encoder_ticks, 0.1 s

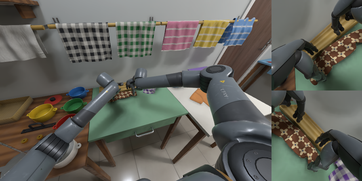R joints 81 60 -95 93 62 -38 56, 698 -161 833, 0 2 -100, 97 23 1, 71, tips 17 4 124, 28 92 125, 6 91 125, -13 41 66. L joints 53 14 -44 77 20 -78 48, 690 -16 843, 1 0 -100, -100 9 -1, 80, tips 17 0 124, 28 -96 125, 6 -97 125, -13 -40 67. Torso joints 555. Base. Head -17 40. Camera 131 -26 1319, 73 -23 -64, -30 -95 0
2970,2727,973,3107,2753,1611,2681,71,17,4,124,28,92,125,6,91,125,-13,41,66,2656,2210,1552,2925,2275,1159,2597,80,17,0,124,28,-96,125,6,-97,125,-13,-40,67,555,0,0,2048,1851,2503

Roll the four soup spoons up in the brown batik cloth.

2947,2714,971,3094,2722,1624,2698,73,17,2,124,28,92,125,6,92,125,-13,40,67,2640,2204,1540,2910,2261,1187,2604,84,17,4,124,28,-96,125,6,-98,125,-13,-40,67,555,0,0,2048,1851,2504
